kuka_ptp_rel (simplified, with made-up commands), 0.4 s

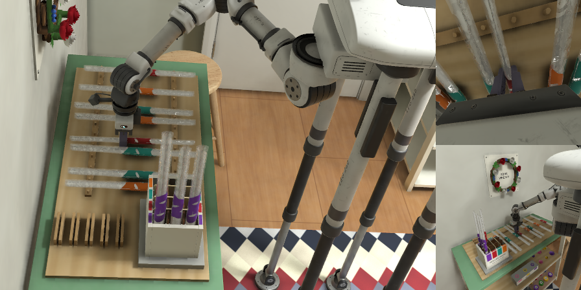R joints 60 103 -114 109 -85 63 44, 699 -85 27, 0 0 -100, 2 -100 0, 13. Torso joints 643. Base. Camera 688 1304 1366, -13 -71 -69, -99 6 13

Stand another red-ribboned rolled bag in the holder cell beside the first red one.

PTP_REL {A1 0.13, A2 0.27, A3 0.29, A4 0.14, A5 0.29, A6 0.19, A7 -0.07}
GRIP(16.3)
